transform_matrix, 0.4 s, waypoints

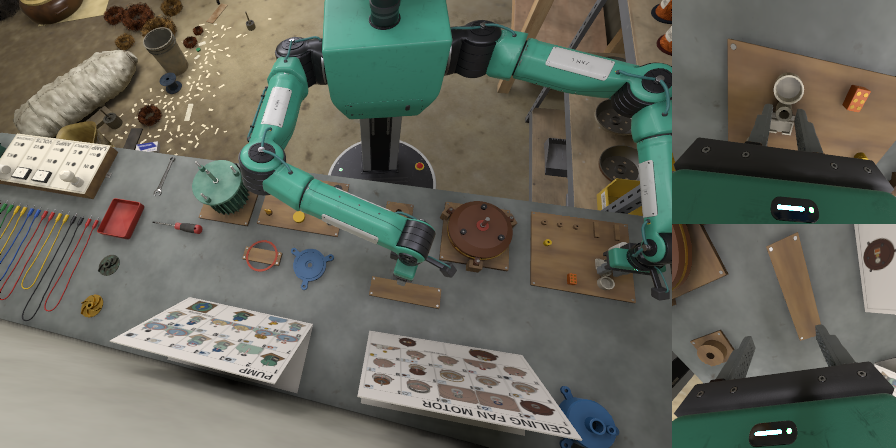R 632 46 934, 0 0 -100, 93 -36 0, 80. L 620 617 816, 0 0 -100, -17 -99 0, 30. Base. Camera 864 -38 1810, -38 -11 -92, -2 99 -12
right matrix: 0.361 0.933 0.002 0.632 0.933 -0.361 0.003 0.046 0.003 0.001 -1.000 0.934; gripper: 0.080
left matrix: 0.986 -0.169 0.004 0.620 -0.169 -0.986 0.001 0.617 0.004 -0.002 -1.000 0.816; gripper: 0.030
base: 0.000 0.000 0.000

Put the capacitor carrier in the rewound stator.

right matrix: 0.361 0.933 0.002 0.632 0.933 -0.361 0.003 0.046 0.004 0.001 -1.000 0.934
left matrix: 0.984 -0.177 0.006 0.620 -0.177 -0.984 0.003 0.617 0.005 -0.004 -1.000 0.810
base: 0.001 0.000 0.000
